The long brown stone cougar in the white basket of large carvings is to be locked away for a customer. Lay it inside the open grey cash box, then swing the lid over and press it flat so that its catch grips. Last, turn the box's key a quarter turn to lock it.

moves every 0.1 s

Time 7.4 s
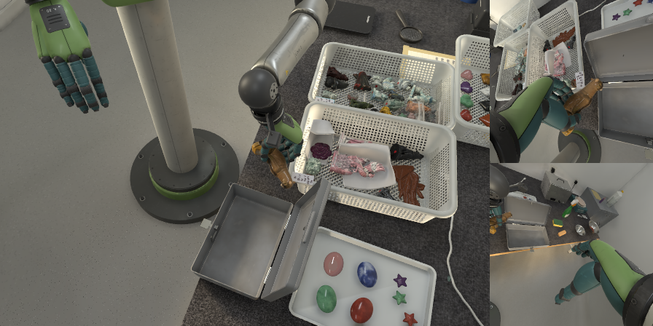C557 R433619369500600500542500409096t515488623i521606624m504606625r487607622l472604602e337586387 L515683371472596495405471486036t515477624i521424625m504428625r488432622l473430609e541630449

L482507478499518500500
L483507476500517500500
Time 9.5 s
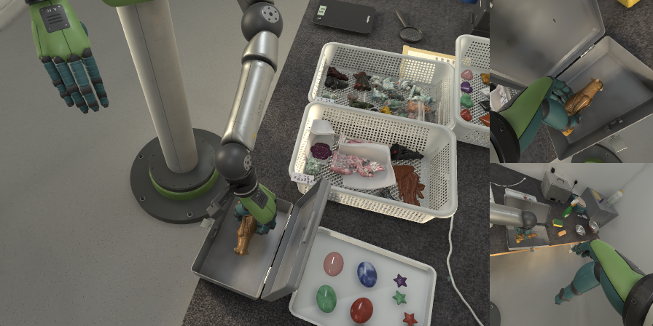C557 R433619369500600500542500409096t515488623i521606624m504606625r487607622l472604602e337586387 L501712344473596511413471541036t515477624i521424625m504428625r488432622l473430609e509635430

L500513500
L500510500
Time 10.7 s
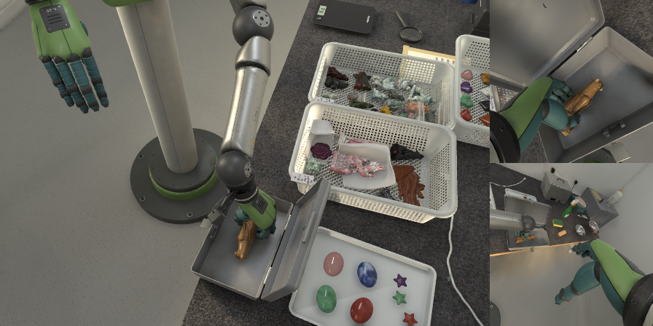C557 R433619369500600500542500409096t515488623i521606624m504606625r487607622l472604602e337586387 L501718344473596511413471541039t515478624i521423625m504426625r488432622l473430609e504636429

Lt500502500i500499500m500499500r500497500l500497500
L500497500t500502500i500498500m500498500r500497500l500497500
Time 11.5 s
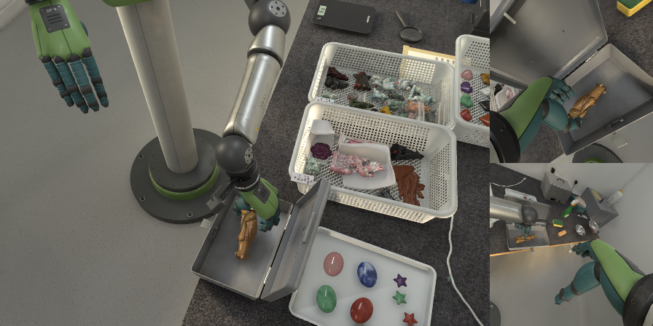C557 R433619369500600500542500409096t515488623i521606624m504606625r487607622l472604602e337586387 L502703344474596510413472541049t515485624i521419625m504423625r488424622l472422609e515631430

L508453499499501496500t500506500i500496500m500493500r500492500l501494500
L512455498499500495500i500497500e516478499
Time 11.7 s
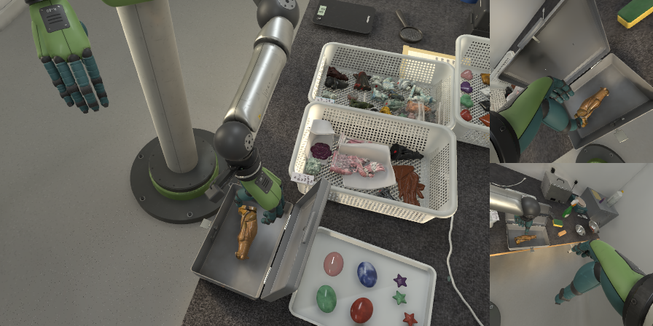C557 R433619369500600500542500409096t515488623i521606624m504606625r487607622l472604602e337586387 L504692343477597510413475542054t515487624i521418625m504419625r488419622l473417609e519627431

L515455497499500495500l500497500
L519456496500501494500
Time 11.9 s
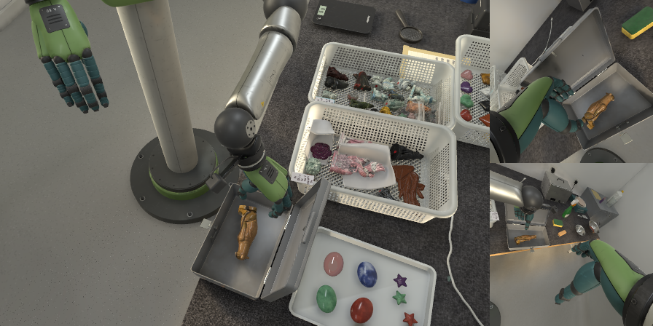C557 R433619369500600500542500409096t515488623i521606624m504606625r487607622l472604602e337586387 L507682343481598509412479542059t515490624i521416625m504416625r488416622l473415609e522622430

L523459495500501494500r500499500
L526462493499501494500
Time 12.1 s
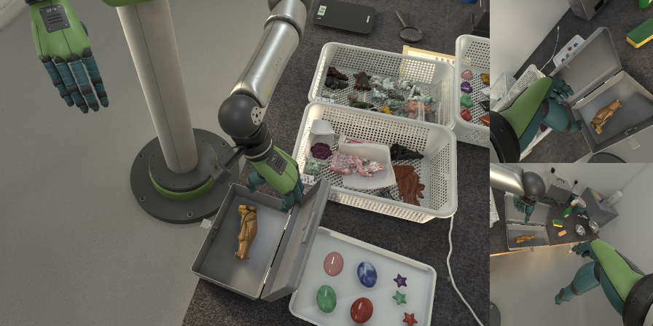C557 R433619369500600500542500409096t515488623i521606624m504606625r487607622l472604602e337586387 L512673341486599509411484542059t515490624i521416625m504416625r488416622l473414609e524618430

L531467491499501494500
L534474490499501495500
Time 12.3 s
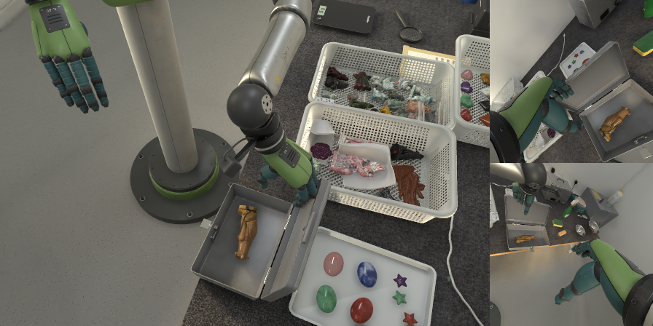C557 R433619369500600500542500409096t515488623i521606624m504606625r487607622l472604602e337586387 L519666339491599508411488543060t515490624i521416625m504416625r488416622l473414609e526613429

L533485490499500496500
L530495491499500496500
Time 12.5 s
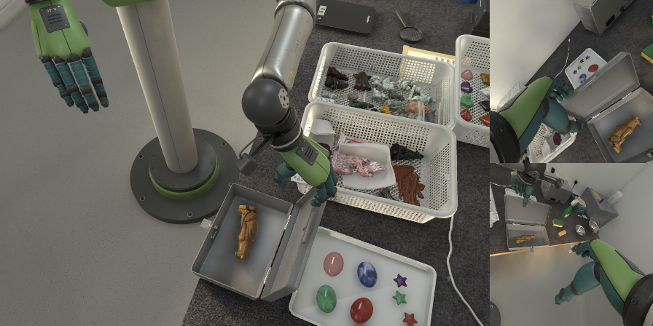C557 R433619369500600500542500409096t515488623i521606624m504606625r487607622l472604602e337586387 L527662337494600507410491544060t515490624i521416625m504416625r488416622l473414609e526611429

L524508493
L519518495499500498500
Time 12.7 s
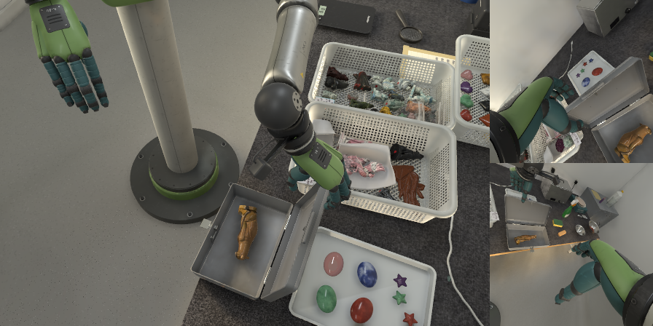C557 R433619369500600500542500409096t515488623i521606624m504606625r487607622l472604602e337586387 L532663335496600507410493544060t515490624i521416625m504416625r488416622l473414609e525611428

L511527497e495507499
L505531499
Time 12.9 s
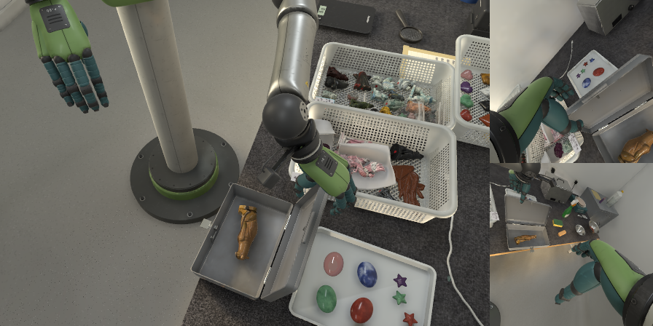C557 R433619369500600500542500409096t515488623i521606624m504606625r487607622l472604602e337586387 L535669335497600507410494544060t515490624i521416625m504416625r488416622l473414609e524612428

L501528500
L498522501
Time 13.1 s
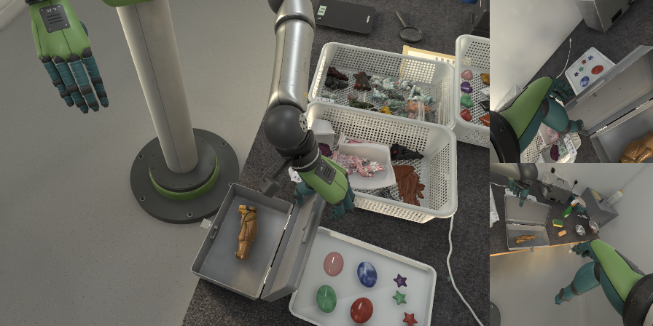C557 R433619369500600500542500409096t515488623i521606624m504606625r487607622l472604602e337586387 L536675335497600507410494544060t515490624i521416625m504416625r488416622l473414609e523615428

L492510504499500497500
L486500506497500494500
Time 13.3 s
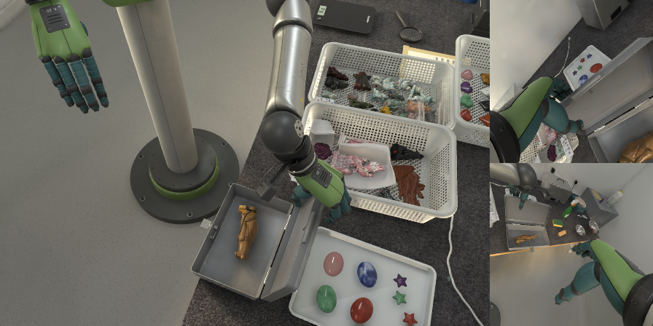C557 R433619369500600500542500409096t515488623i521606624m504606625r487607622l472604602e337586387 L534678335498600506410496544060t515490624i521416625m504416625r488416622l473414609e523617429

L480496508496500492500
L475496510495500491500
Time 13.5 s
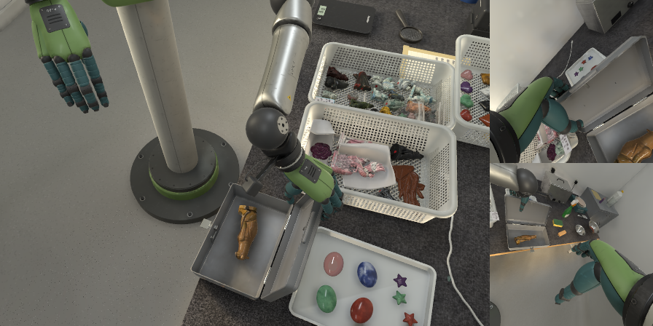C557 R433619369500600500542500409096t515488623i521606624m504606625r487607622l472604602e337586387 L530677337505600503410503544060t515490624i521415625m504416625r488416622l473414609e525618430

L470498512494500490500
L466502513494500489500
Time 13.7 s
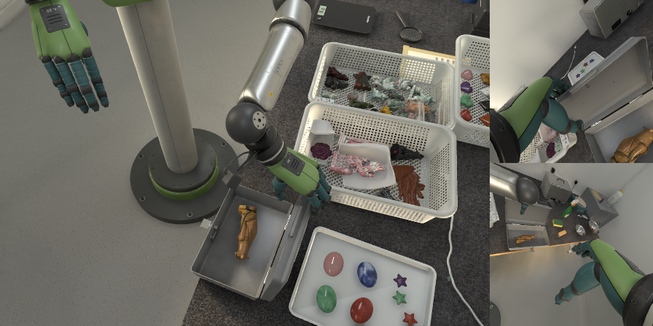C557 R433619369500600500542500409096t515488623i521606624m504606625r487607622l472604602e337586387 L524676340512599498411512544060t515490624i521415625m504415625r488415622l473414609e526619432

L464506514494500488500i500502500e493507499
L465510514494500488500
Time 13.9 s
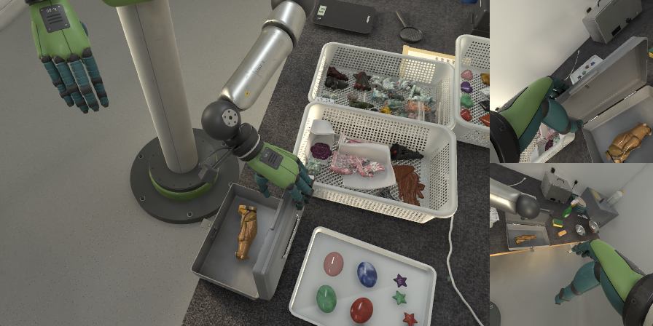C557 R433619369500600500542500409096t515488623i521606624m504606625r487607622l472604602e337586387 L517677343521597493412522543060t515490624i521415625m504415625r488415622l473414609e525621431

L466514514493500487500
L468518513493500487500
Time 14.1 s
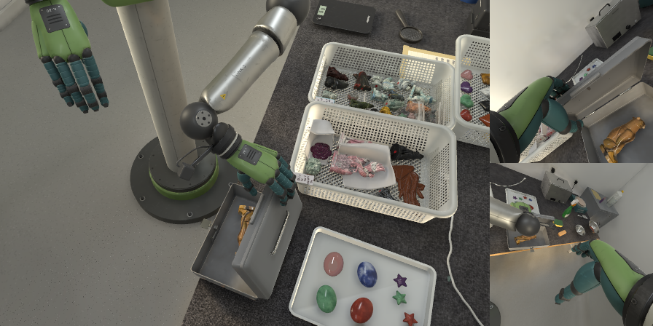C557 R433619369500600500542500409096t515488623i521606624m504606625r487607622l472604602e337586387 L509680346531594487415533541060t515491624i521416625m504416625r488415622l473414609e522624431

L470521512494500488500
L472524511494500488500
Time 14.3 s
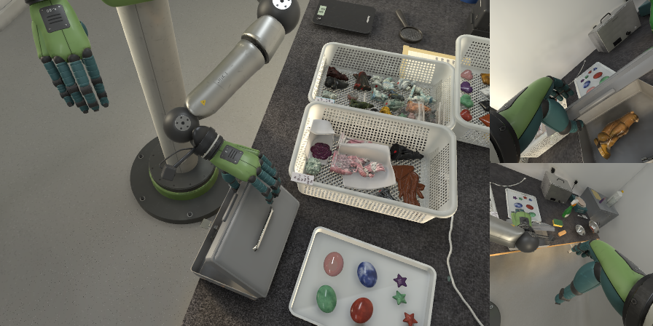C557 R433619369500600500542500409096t515488623i521606624m504606625r487607622l472604602e337586387 L503684348539590482419543540061t515491624i521417625m504416625r488415622l473414609e517628430

L477525509494500488500i500499500
L481526507495500489500t500498500e472516498
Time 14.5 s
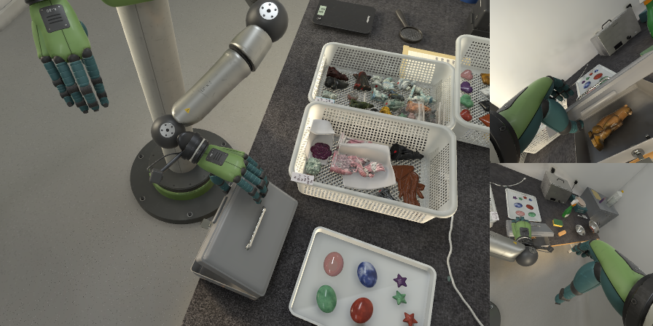C557 R433619369500600500542500409096t515488623i521606624m504606625r487607622l472604602e337586387 L498690350547585478423552537061t515492624i521417625m504416625r488415622l473414609e510633429

L485525506495500490500
L489522505495501492500
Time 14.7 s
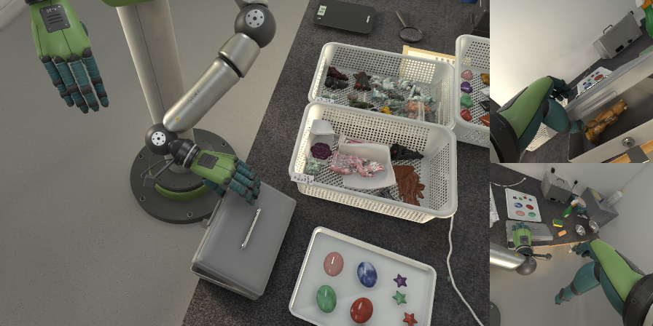C557 R433619369500600500542500409096t515488623i521606624m504606625r487607622l472604602e337586387 L494695351554580475428560535061t515492624i521416625m504416625r488415622l473414609e504636429

L492519504496501494500
L493516503497500495500t500497500e482517507
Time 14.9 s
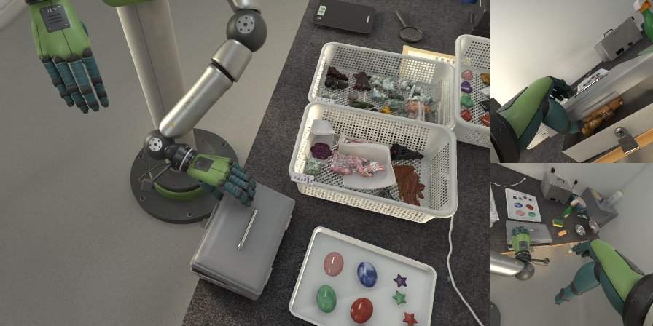C557 R433619369500600500542500409096t515488623i521606624m504606625r487607622l472604602e337586387 L493700352558577472431564534061t515492624i521416625m504416625r488415622l473414609e500640430

L492509503499500497500e487515507
L489504505e492510505
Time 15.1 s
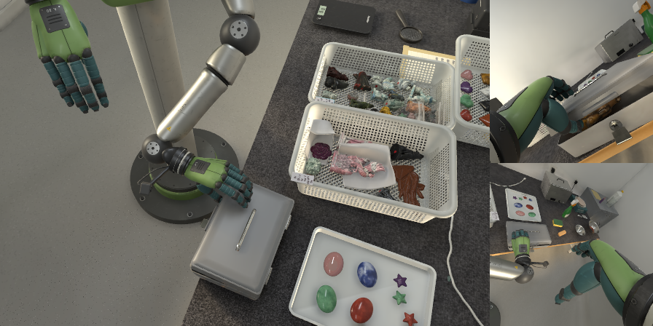C557 R433619369500600500542500409096t515488623i521606624m504606625r487607622l472604602e337586387 L491702353560575471433567533061t515491624i521416625m504416625r488415622l473414609e496643432

L486503505e492509505
L485504505501500502500t500497501e491511506
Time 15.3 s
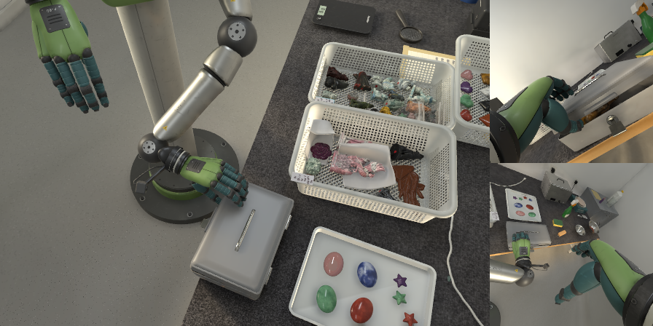C557 R433619369500600500542500409096t515488623i521606624m504606625r487607622l472604602e337586387 L488703354560575471433566533060t515491624i521416625m504416625r488415622l473414609e494645433

L487503502503500505500e496508505
L489501498505501509500t500501500e502502502
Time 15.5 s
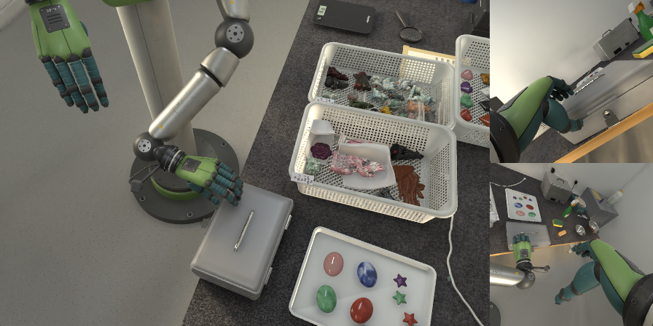C557 R433619369500600500542500409096t515488623i521606624m504606625r487607622l472604602e337586387 L485703355557577472431563534058t515489625i521416625m504416625r488415622l473414609e493647434

L490499495506502512500
L492499493506502513500
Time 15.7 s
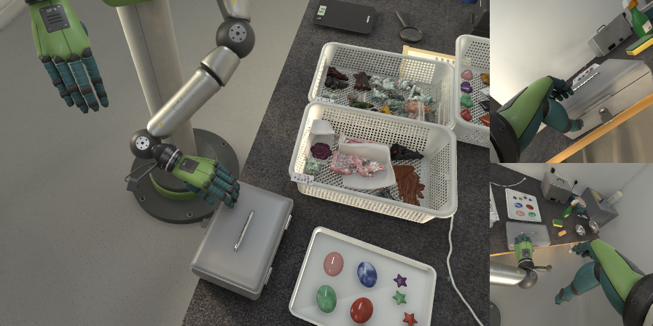C557 R433619369500600500542500409096t515488623i521606624m504606625r487607622l472604602e337586387 L482703354550583475426556538059t515490625i521416625m504416625r488415622l473414609e494647434

L493503493506501512500
L494506495505501510500
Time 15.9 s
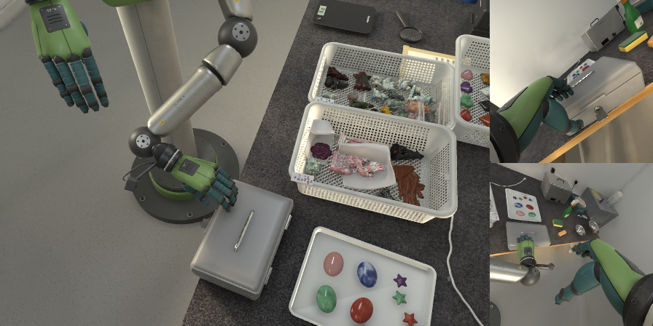C557 R433619369500600500542500409096t515488623i521606624m504606625r487607622l472604602e337586387 L481704352542588479421547541060t515490624i521416625m504416625r488415622l473414609e495646433

L496508497503501506500
L499509499
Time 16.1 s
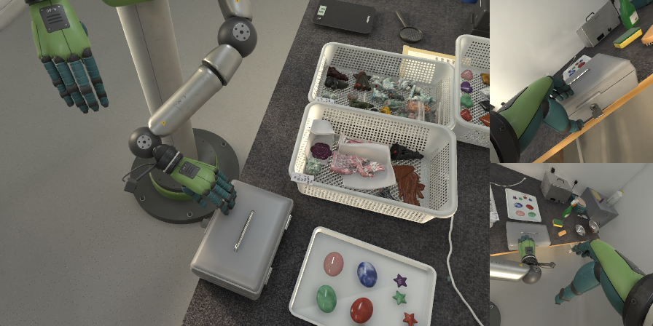C557 R433619369500600500542500409096t515488623i521606624m504606625r487607622l472604602e337586387 L480705352537591481420542542060t515490624i521416625m503415625r488415622l473414609e495646433

L499508500
Li500501500m501503501
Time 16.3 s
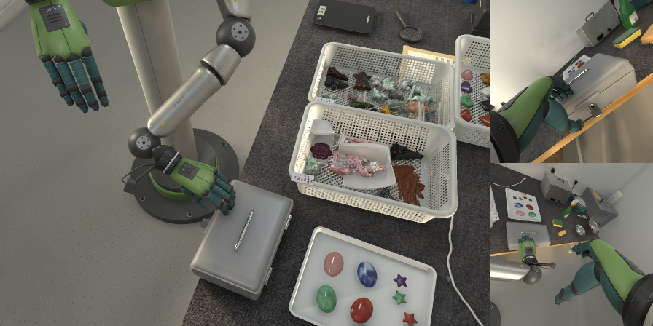C557 R433618370500600500542500409096t515488623i521606624m504606625r487607622l472604602e337586387 L479706352538591481420542542061t515490624i521415625m503413624r488415622l473414609e494646433

L501507500m502504501
Li501502500
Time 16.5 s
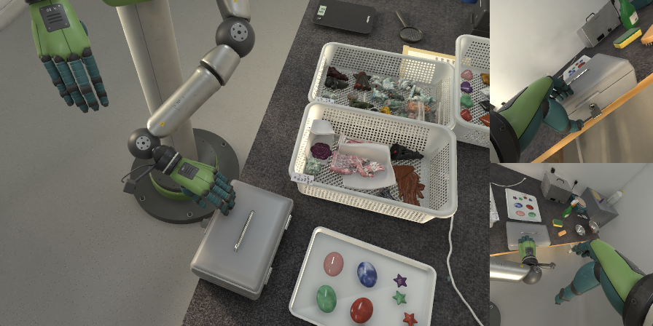C557 R433618370500600500542500409096t515488623i521606624m504606625r487607622l472604602e337586387 L479706352538590480420543542061t515490624i521415625m503413624r488415622l473414609e494646433

L499506501i501503500m502505502
L491504503504503500500m502506502
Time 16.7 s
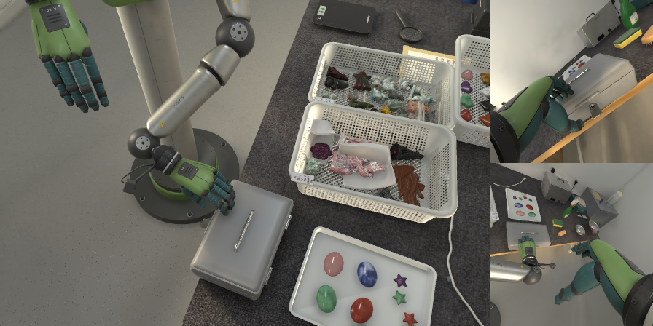C557 R433619369500600500542500409096t515488623i521606624m504606625r487607622l472604602e337586387 L479706352538590481420543542062t515490624i521415625m504412625r488415622l473414609e494646433

L482502505507507498500
L476502505512513495500m501509500
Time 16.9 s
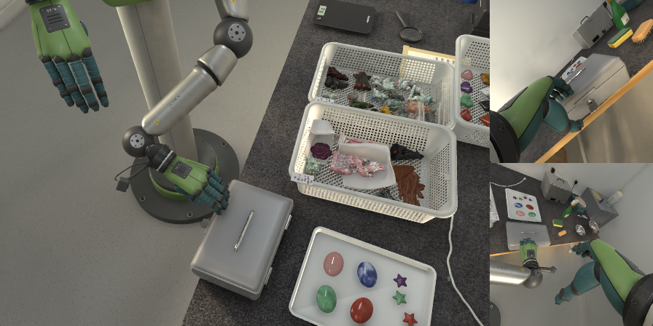C557 R433619369500600500542500409096t515488623i521606624m504606625r487607622l472604602e337586387 L474705353540590484425543550061t515490624i521415625m505413627r488415622l473414609e493646433

L477503504516517492500t500497500i500504500m500504499r500503500l500503500
L479506503519520490500t500492500i500509500m499507499r500508500l500509500
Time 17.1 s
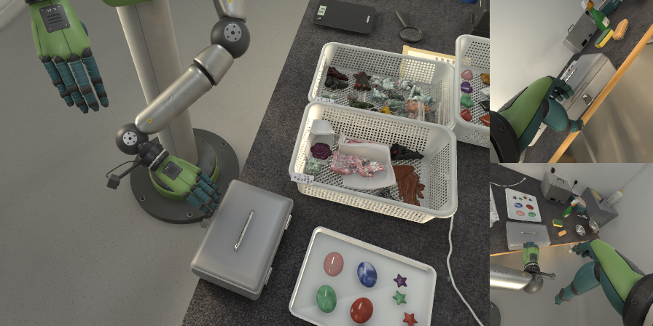C557 R433619369500600500542500409096t515488623i521606624m504606625r487607622l472604602e337586387 L470706354545589490436540565056t515489624i522418625m505417626r488417622l473416609e491645432

L483505501520522489500t500488500i499512500m499508499r500512500l500512500
L485505500521523488500t500489500i500512500m500513500r500512500l500511500e496499499
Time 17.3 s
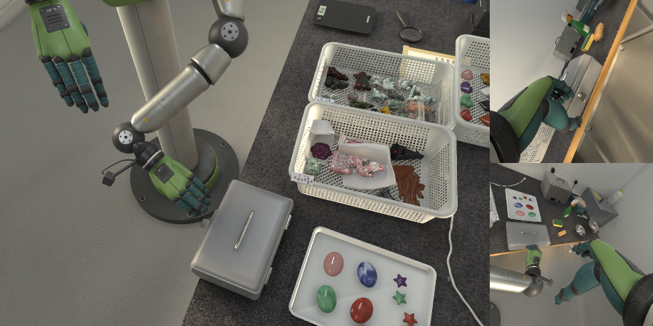C557 R433619369500600500542500409096t515488623i521606624m504606625r487607622l472604602e337586387 L466707354551586495452534581042t515481624i521426625m504423625r488425622l472425609e490644431

L486506499521522488500t500490500i500511500m500512500r500511500l500506500e494504503
L487507499521522488500t500496500i500504500m500505500r500505500l500505500e494502501
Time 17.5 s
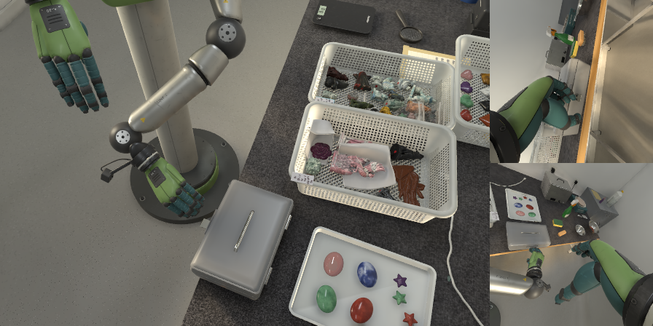C557 R433619369500600500542500409096t515488623i521606624m504606625r487607622l472604602e337586387 L463709354559581499469523592029t515475625i521433625m504431626r488432622l472429609e488645432

L489508499520523488500t500497500i500503500m500505500r500503500l500504500e495501501
L490508499520523488500t500500499i500501500m500501500e495502501
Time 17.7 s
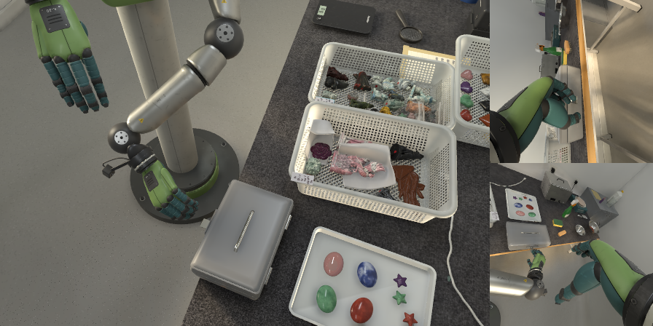C557 R433619369500600500542500409096t515488623i521606624m504606625r487607622l472604602e337586387 L461710354566575500488511599027t515474625i521434625m504432626r488433622l472431609e487645432

L491509499521523488500t500492498i500505499m500503499e494500500
L493509498521523487500t500498500i500501500m500502500r500501500e494502501
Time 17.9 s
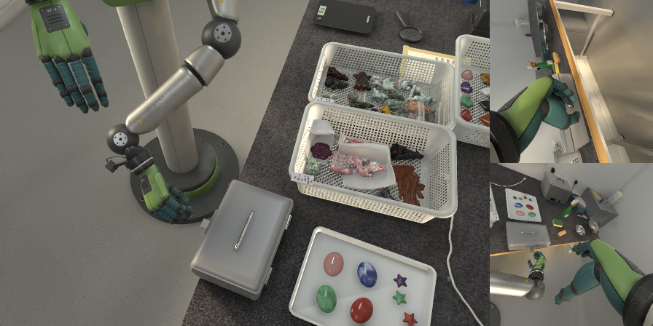C557 R433619369500600500542500409096t515488623i521606624m504606625r487607622l472604602e337586387 L460712354573568499506495600021t515471623i521436625m504433625r488434622l472432609e486645432

L495508497520522488500t500497500i500502500m500502500e494501500
L496508498520522488500t501490498i500505499m500504499
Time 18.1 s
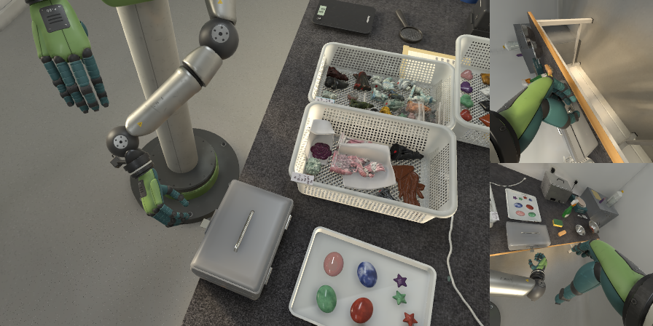C557 R433619369500600500542500409096t515488623i521606624m504606625r487607622l472604602e337586387 L459713353579561497521478595020t515470624i521437625m504435625r488434622l472432609e484646432

L498508497520523488500t500501501i500499501m500501500
L500508497521523488500m500499500e495499500
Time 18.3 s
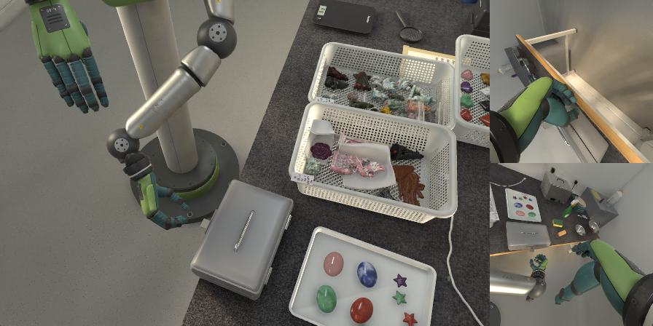C557 R433619369500600500542500409096t515488623i521606624m504606625r487607622l472604602e337586387 L459715352584554491534462586016t515468624i521437625m504436625r488434622l472432609e483645431

L502507497521522488500e495500500
L504506497520523488500
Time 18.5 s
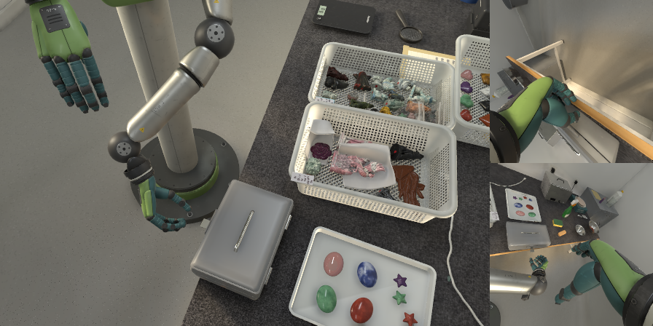C557 R433619369500600500542500409096t515488623i521606624m504606625r487607622l472604602e337586387 L459716352586548485543445572021t515471625i521435626m504435625r488434622l472432609e482645431

L506505496520523488500i500499499
L508504496519520489500
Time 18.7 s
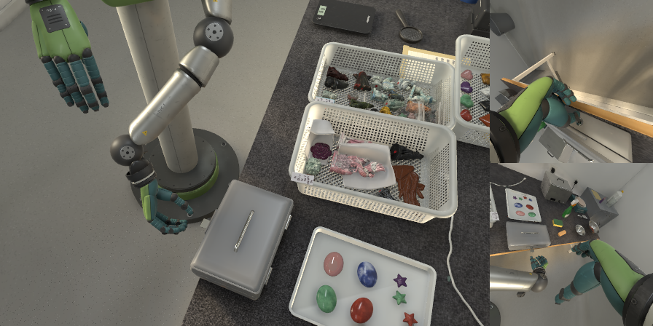C557 R433619369500600500542500409096t515488623i521606624m504606625r487607622l472604602e337586387 L461717350587543477548432555022t515472625i521435625m504435625r488434622l472432609e481644431

L508502497516517490500
L508501498513514492500
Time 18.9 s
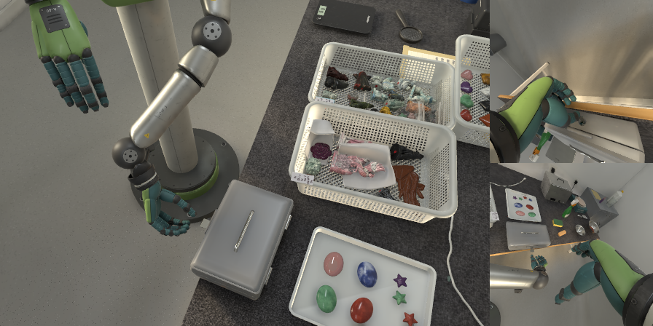C557 R433619369500600500542500409096t515488623i521606624m504606625r487607622l472604602e337586387 L463718350587539471549423541022t515472625i521435625m504435625r488434622l472432609e480643430

L507501498510511495500
L504500498505506498500
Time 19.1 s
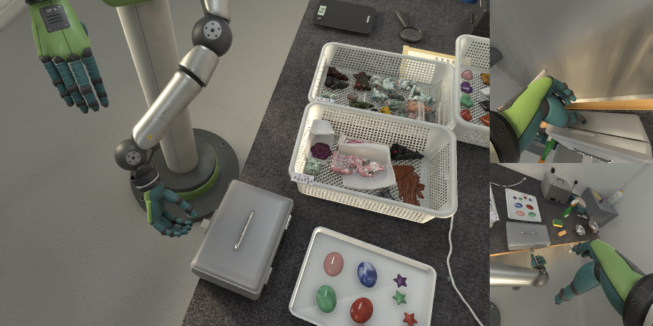C557 R433619369500600500542500409096t515488623i521606624m504606625r487607622l472604602e337586387 L464718349586539467549419532022t515472625i521434625m504435625r488434622l472432609e480642429

hold
hold
hold
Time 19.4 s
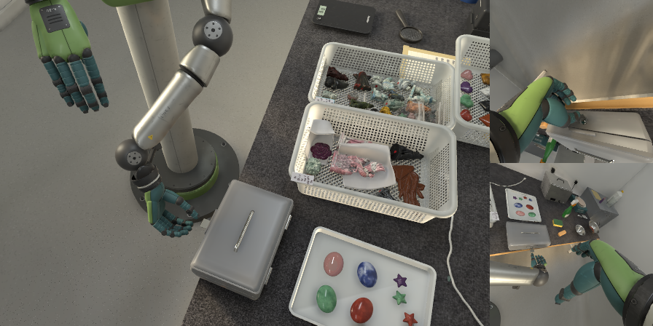C557 R433619369500600500542500409096t515488623i521606624m504606625r487607622l472604602e337586387 L464718349586539467549419532022t515472625i521434625m504435625r488434622l472432609e481642429

L503499501502499496500t500498499i500501500r500503500l500503500
L507498502503498493500t501492498i500502500m500501500
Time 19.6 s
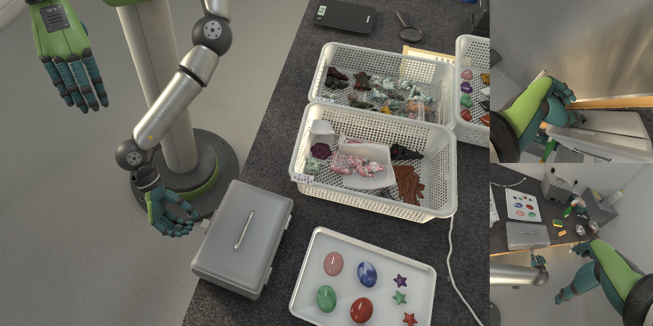C557 R433619369500600500542500409096t515488623i521606624m504606625r487607622l472604602e337586387 L465717349587537468547417531022t515471625i521435625m504435625r488435622l472433609e480642429

L510499500504499494500t500497500i500501500m500502500r500502500
L513500498505500496500t500497500i500501500m500501500
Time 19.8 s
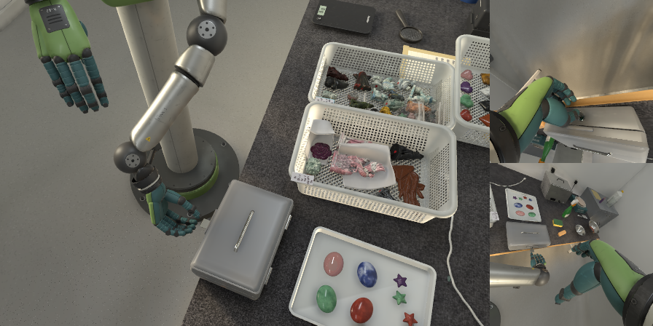C557 R433619369500600500542500409096t515488623i521606624m504606625r487607622l472604602e337586387 L467717349589534469542414529016t516467624i521436625m504435625r488437622l472435609e477641429

L512499497505500498500t501489497i499506499m500503499
L510499497505500499500t500499500i500504500m500504500r500503500l500503500
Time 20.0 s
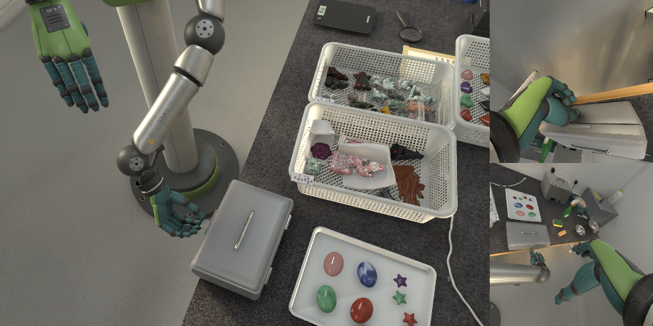C557 R433619369500600500542500409096t515488623i521606624m504606625r487607622l472604602e337586387 L470717348590533471541412525012t516464623i521438625m504436625r488437622l472435609e476641429

L508500498504500499500t499499501i500503501r500505500l500505500
L506501498503500499500t499506502i500502501m500504501r500505500l500505500
